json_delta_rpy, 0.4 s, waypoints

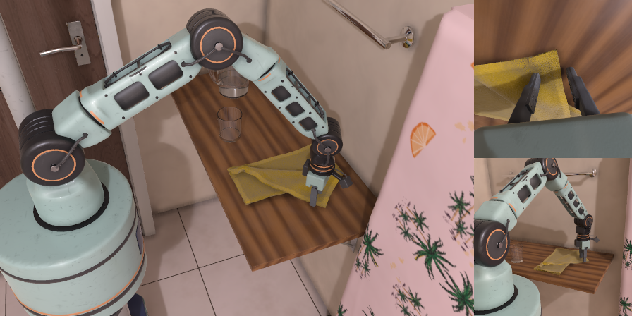R 654 -79 12, 2 2 -100, -74 -67 -3, 41. Camera 150 -802 939, 26 69 -67, 94 -35 0

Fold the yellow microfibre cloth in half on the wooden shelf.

{"arm": {"position": {"x": 3.8, "y": 3.6, "z": -16.3}, "rotation": {"roll": 0.0, "pitch": 0.0, "yaw": 0.2}, "grip": 0.30}}
